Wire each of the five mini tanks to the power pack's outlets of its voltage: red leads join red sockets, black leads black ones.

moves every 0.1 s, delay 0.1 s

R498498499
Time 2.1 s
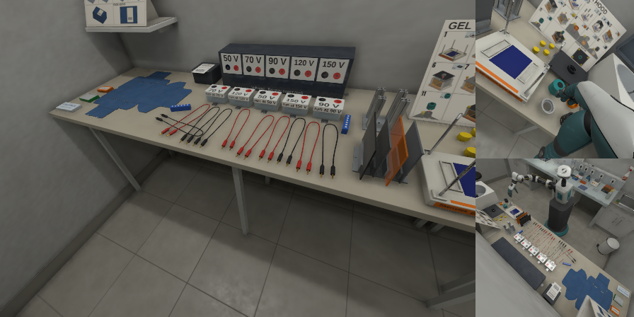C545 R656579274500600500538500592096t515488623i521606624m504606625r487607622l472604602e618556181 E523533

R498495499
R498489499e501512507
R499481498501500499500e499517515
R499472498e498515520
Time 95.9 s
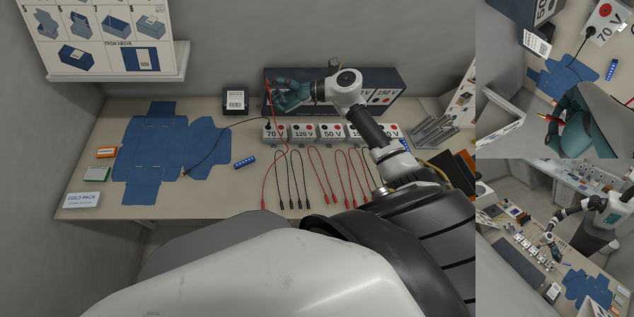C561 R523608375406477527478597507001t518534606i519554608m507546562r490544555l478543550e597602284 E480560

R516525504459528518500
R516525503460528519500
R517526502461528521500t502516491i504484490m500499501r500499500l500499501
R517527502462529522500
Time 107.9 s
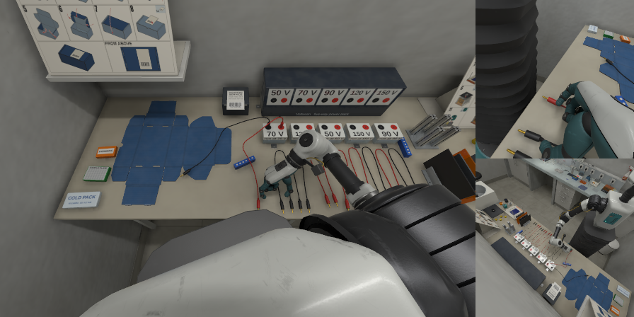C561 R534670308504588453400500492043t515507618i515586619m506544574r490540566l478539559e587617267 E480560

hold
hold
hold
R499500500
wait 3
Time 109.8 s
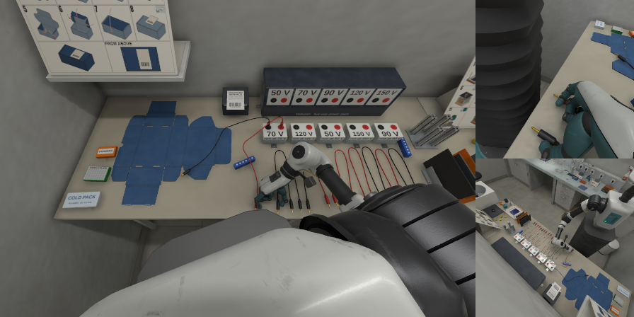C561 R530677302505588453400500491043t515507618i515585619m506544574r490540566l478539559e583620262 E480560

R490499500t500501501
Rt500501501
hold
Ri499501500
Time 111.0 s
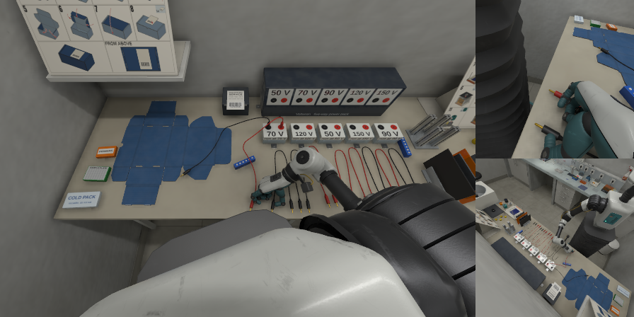C561 R528679303493588454401500515029t516517607i516577608m506544574r490540566l478539559e587618257 E480560

R505504499t501505500i501495500
R503503500t500505500i500495500
R502502500i500495500
R502501500t500502500i500495500
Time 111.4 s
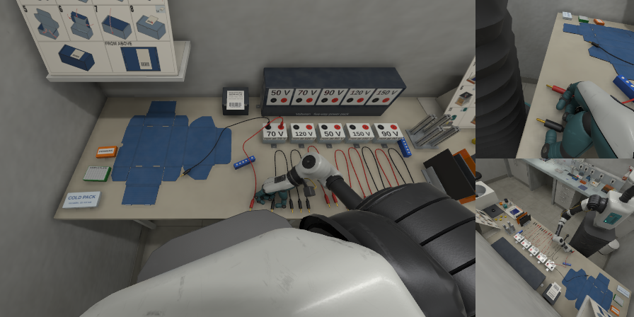C561 R530680302490588454402500522020t516522607i517571608m506544574r490540566l478539559e590616255 E480560

R503500500i501495500
R503500500t501502500i501495500
R503501499t501503500i501495500
R503501499t500503500i500495500
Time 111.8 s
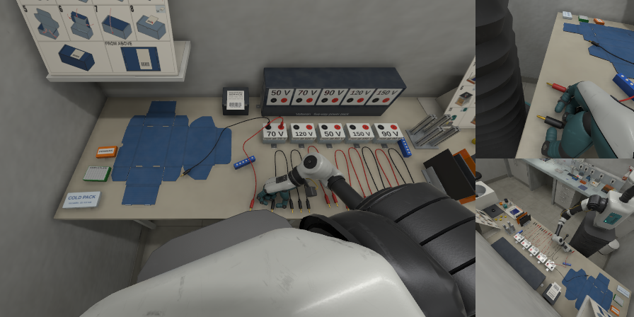C561 R531680302490588454402500521015t517525606i518565608m506544574r490540566l478539559e590616255 E480560

R503501499t500503500i500495500
Rt500503500i500495500
R503501499t500503500i501495500
Rt500504500i501495500
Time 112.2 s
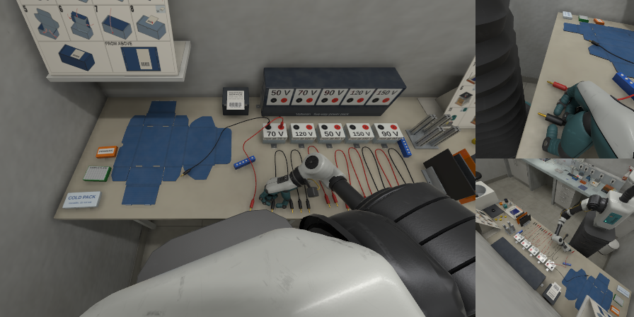C561 R532681302490588454402500521008t518529606i518560608m506544574r490540566l478539559e591615255 E480560

Rt499504500i500495500
R500500500t499504501i500496501
Rt500499500i499500500
R500501500t501511494i502490493m500500498r500501498l500501499
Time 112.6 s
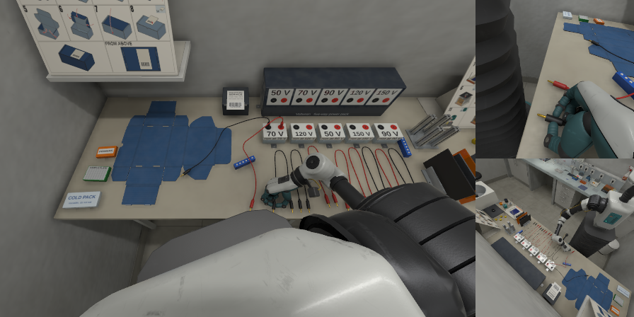C561 R533680302490588454402500521002t518533607i519556608m506544574r490540566l478539559e592615256 E480560

Rt503522486i505480484m500500497r500500497l501500497
Rt504529480i507475478m500500497r500500497l501501497
Rm500500497r500500497
Rt504528480i507473478m500500497r500500497l501500498
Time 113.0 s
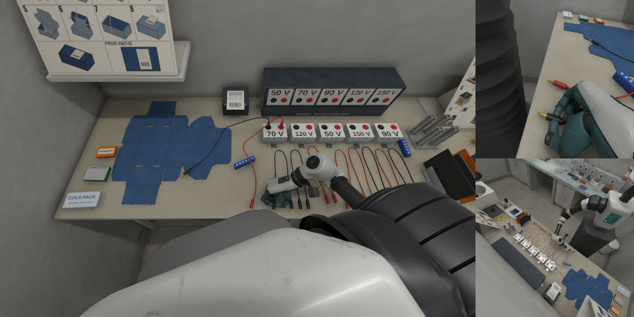C561 R533681302490588454402500521000t518536605i519555607m506544571r491540563l479540556e591615255 E480560

R499498501501499500500m500500497r500500497l500500498
R499486505508494502500i507473477m500500497r500500497l500500498
R499472511516488505500
R501460524527482509500t503524482i506474479m500500497r499501497l500501498
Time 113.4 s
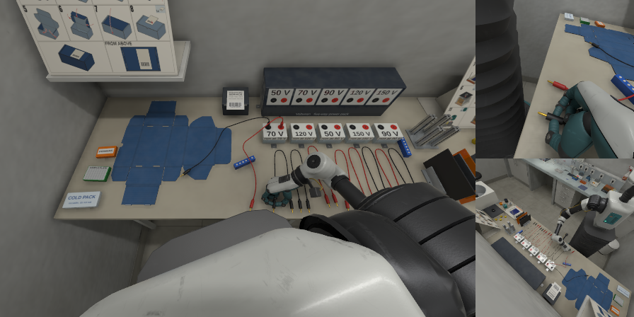C561 R533678303491591459402498517000t518537606i519556608m506544567r491540560l479540554e592614255 E480560

R503457536535479513500t502520486i505477483m500500497l500501498
R506459549541479515500t502519487i505478484m500500497r500501497l500501498
R508462556543482515500t503522484i506476481m500501497r500501498l500501498
R511466562543487513500t503525481i506475478r500501499
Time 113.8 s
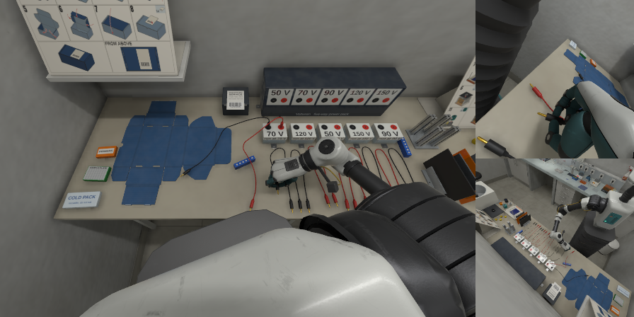C561 R535662322478597506404480482000t518536606i519555608m506544563r490541556l478541551e605602262 E480560

R515470563542491510500t504527478i507473475r499502500
R519473565540496507500
R523476564539500504500t504527479r500501500
R527479565538504502500
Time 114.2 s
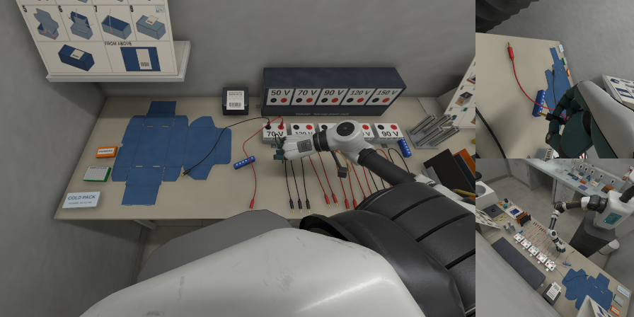C561 R540652344467583545408482465000t518536606i519556608m506545562r490543556l478542551e608596266 E480560

R531482563536508500500
R535485562533512498500
R537490558530516498500
R533499550523517500500
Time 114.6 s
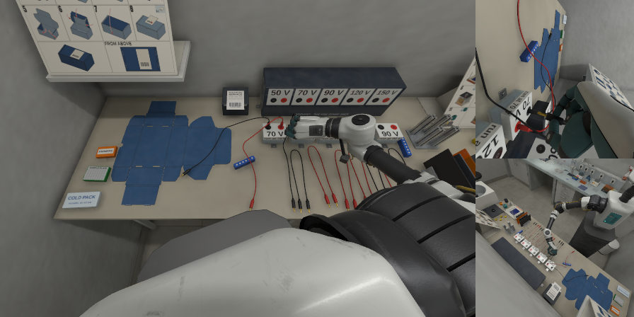C561 R553644369474555580405497470000t518536606i519556608m506545562r490543556l478542551e608595268 E480560

R526506539516517502500
R514507523509512502500
hold
Rt504525480i507473476
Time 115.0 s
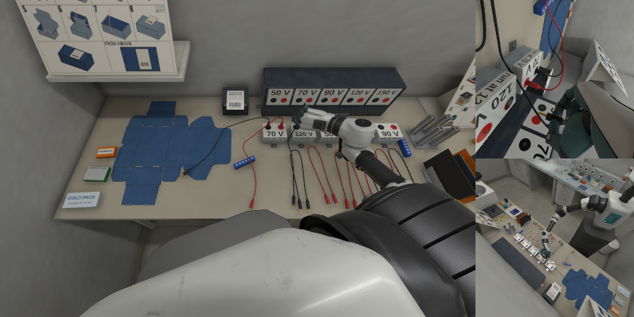C561 R562645382489537592401500488000t518536606i519556608m506545562r490543556l478542551e601604267 E480560

Rt503522484i506476480m500501499r500501498l500501499
Rt502518488i505479484m500501498
Rt502514491i504482488
Rt501512493i503485490
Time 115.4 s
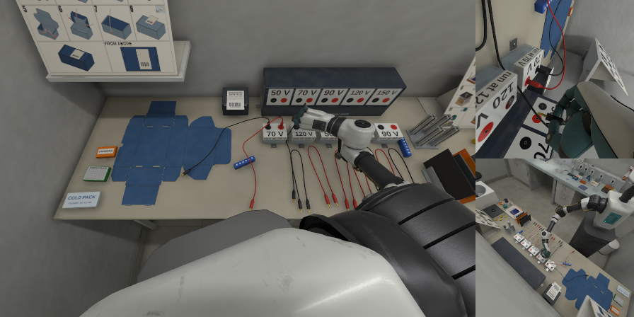C561 R562645382489537592401500488000t518536606i519555608m506546561r490544555l478543550e601604267 E480560

Rm500500501r499500500
hold
hold
hold
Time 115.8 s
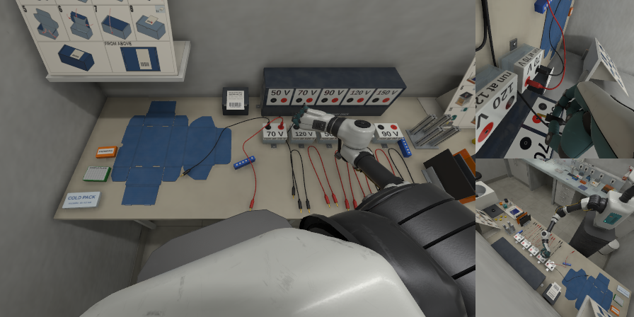C561 R562645382489537592401500488000t518535606i519555608m506546561r489543555l478543549e601604267 E480560

Rm500499501r500500501l500499501
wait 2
R499512504501500503500
R498525508502500505500
R497532508502500505500
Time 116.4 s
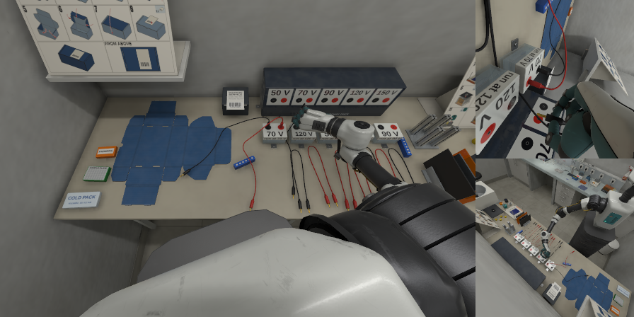C561 R562648383489537592401498488000t518535606i519555608m506545562r490543556l477542550e600605268 E480560

R496527505
R498518502
R499510500
R499505499
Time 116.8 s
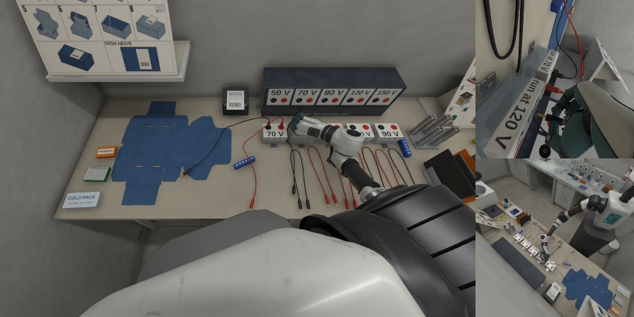C561 R562658385487535593401495488000t518535606i519555608m506545562r490543556l477542550e589614271 E480560

R499505499
hold
Rt503516490i503483487
Rt504519488i504480485
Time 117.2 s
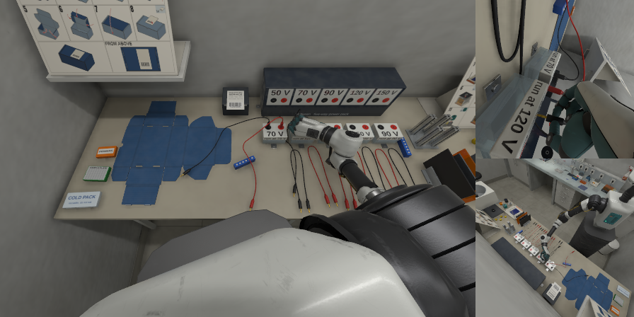C561 R561659385487534593401495488000t516535606i519555608m506545562r490543556l477542550e589615272 E480560

Rt505522486i505478482
Rt506525483i506476479
Rt506527480i507474476
Rt506528479i507473475
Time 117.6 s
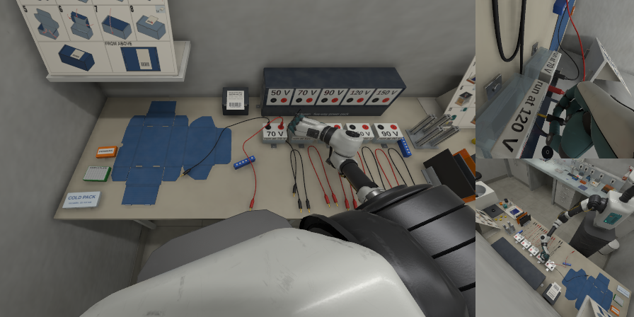C561 R561659385487535593401495488000t516535606i519555608m506545562r490543556l477542550e589615272 E480560

R499500500
R499497500
R499494500
R499492500
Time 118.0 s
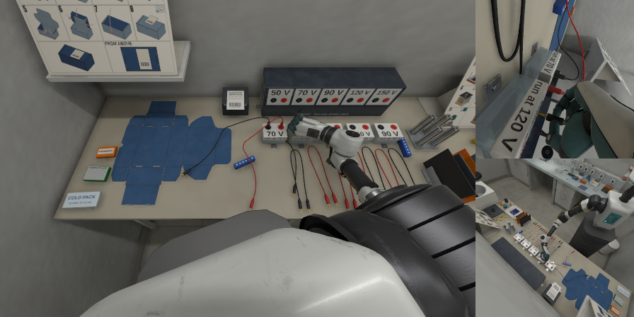C561 R562659385487535593401495488000t518536606i519555608m506545562r490543556l477542550e589614271 E480560

R499492500t504524483i506475479
Rt504520486i506478482m500501498r500501498l500501499
Rt503517490i504481486
Rt502513493i503485490
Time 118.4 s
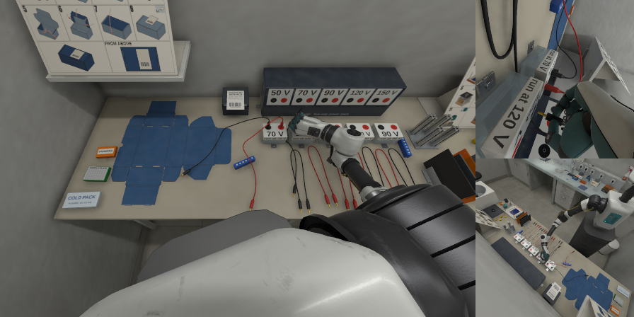C561 R562657385487535593401495488000t519536606i519555608m506546561r490544554l477542550e590613271 E480560

R499498500t501512493m500500501l501500500
Rt502512493r500500501l501500501
hold
hold
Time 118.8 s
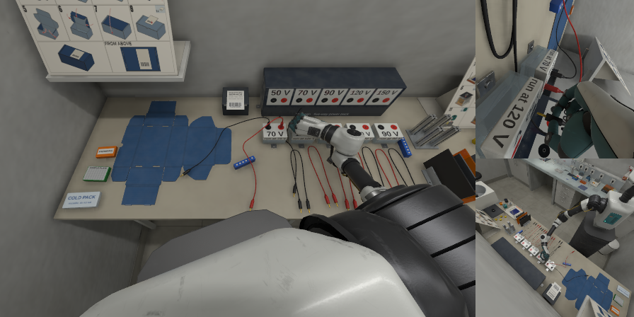C561 R562657385487535593401495488000t519535606i519555608m506546562r490544555l478543550e590613271 E480560

R499497499
hold
hold
hold
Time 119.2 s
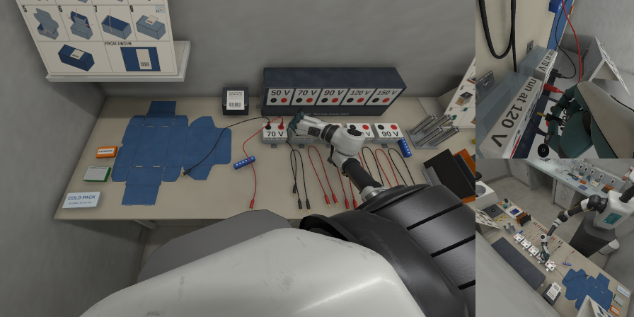C561 R562656384487535593401495488000t519535606i519555608m506546562r490544555l478543550e591613270 E480560

R499500500497500497500
R498502500495500494500
R498503500
R499504499
R499504499
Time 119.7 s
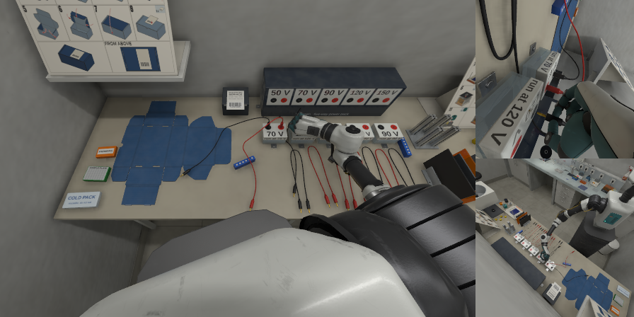C561 R561658384489540591401500489000t519535606i519555608m506546562r490544555l478543550e591613271 E480560

R499504499
hold
hold
R500500500
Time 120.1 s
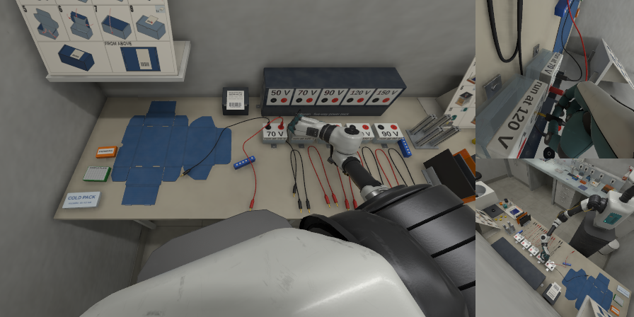C561 R561659384489539591401500488000t519535606i519555608m506546562r490544555l478543550e591613271 E480560

hold
hold
Rt502516491i504483487m500499501r500499500l501499501
R500502499499500500500t503521487i505479483
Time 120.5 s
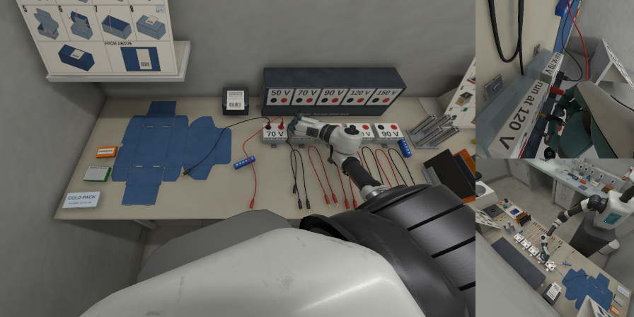C561 R561659385489539591401499488000t519535606i519555608m506546562r490544555l478543550e590613271 E480560

R500506499499500502500
R499509499499500504500t502516491i504483487m500501499r500501499l500501499
R499511499499500505500t502517490i504482486m500501500
R500510499499500507500t503520488i505479483
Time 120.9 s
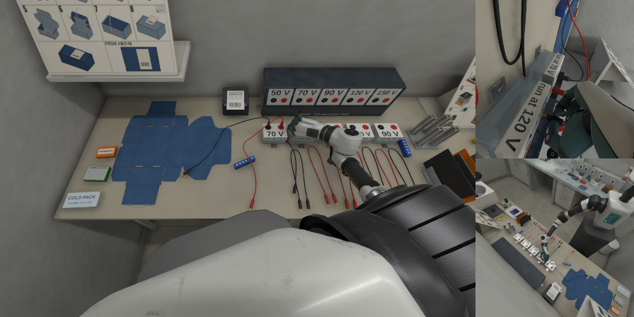C561 R562661385488540591401496488000t518535606i519555608m506545562r490544555l478542550e589614272 E480560

R500510499499500511500t505523485i506477480l501499501
R499510499499500507500t505526483i506475477r500499501
R498509500500500495500t506528480i507473474m500499500
R498508500
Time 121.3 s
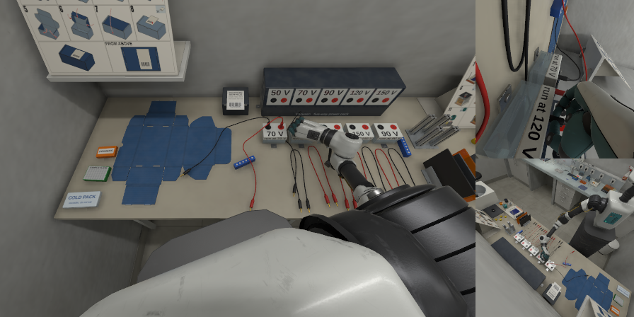C561 R562663385484539591402486488000t516535605i519555608m506546562r490544555l478542550e586616274 E480560

R498508501499500501500
R499508501499500507500t506528479i507473476
R498507501499501502500
R497506500500501496500
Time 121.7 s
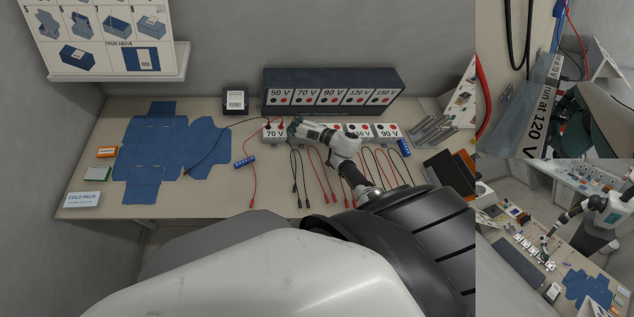C561 R562663385484539591402488488000t515536605i519556608m506545562r490543556l478542551e586616276 E480560

hold
hold
hold
R497501501500500495500t504515491i504484489
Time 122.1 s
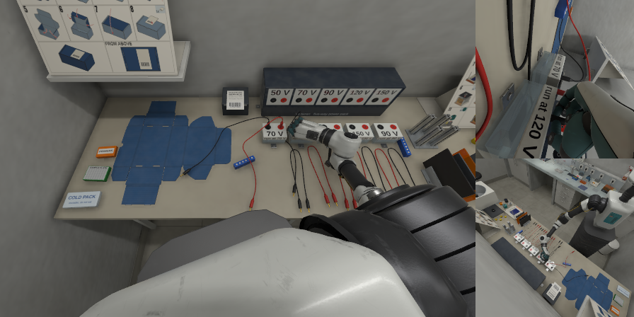C561 R562664385486540591401491488000t515537605i519556608m506545562r490543556l478542551e586616274 E480560

R497497501501500491500t500500499i500499500
R497497501501500492500t500498500i500502500
R498497500t499496500i499504500
R499494494t500493500i499508499m500499503r500499502l500499501
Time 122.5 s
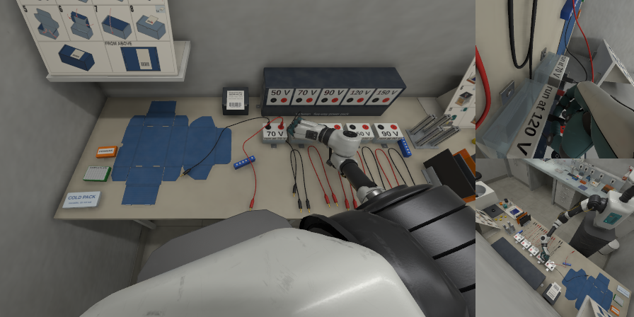C561 R562663384489540591401499488002t515534605i518558608m506545562r490543556l478542551e588615272 E480560

R500489486t501493501m500498507r500500504l501497503
R501479479t502498501i499504500m500499509r500499504l500498505
R501473479t502501501r500497504
R500478486i500499500m500501505r500498504l500500502
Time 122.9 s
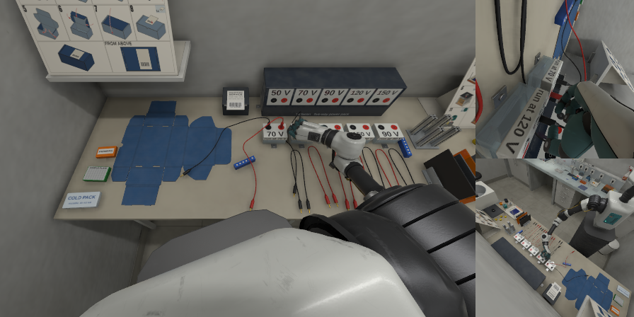C561 R562657378489540591401500488010t517529606i518565608m506543571r490541561l478539555e596610265 E480560

R499489494i500499500m500500502r500498503l501500502
Rm500500502r500500502
Rr500500502l500500502
Rl500500502
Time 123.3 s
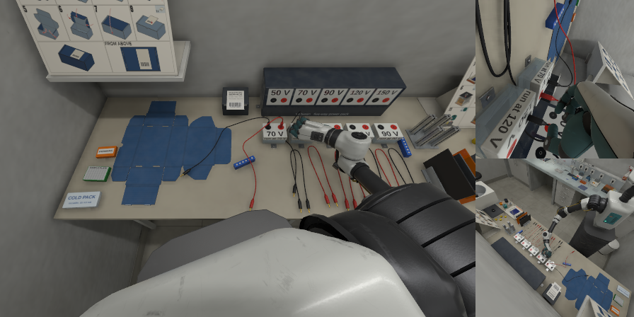C561 R562655376489540591401499488009t517530606i518564608m506543573r490540564l479539557e599608264 E480560

Rr500500502
R499497498500499499500t499494500i499506500
R498490489497491495500t498485504i497517504l500500501
R497484477492483491500t498479512i498518510
R498488462482475489500t498484510i499513509
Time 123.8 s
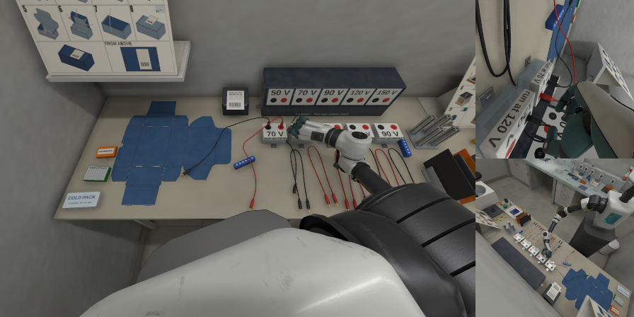C561 R562654375487541590401501485019t516524608i516571609m506543574r490540566l478539559e600606264 E480560

R502498450471473487500t498492506i500507506
R513509443462477486500t499497502
R523516441456484484500
R533519443454494483500t501499500
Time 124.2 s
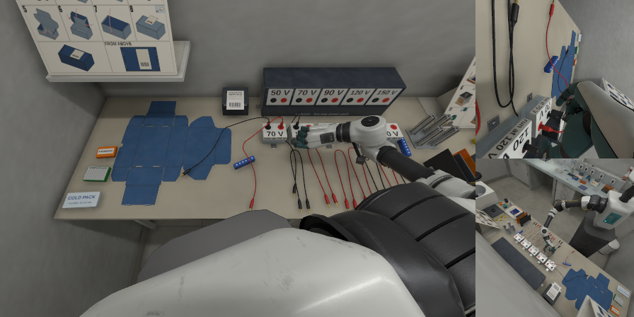C561 R562653358470569566411506454042t514508618i515586619m506543574r490540566l478539560e612589269 E480560

R539518446454501481500t501500500
R544516449455508479500
R545514452456512479500
R544513456457518479500
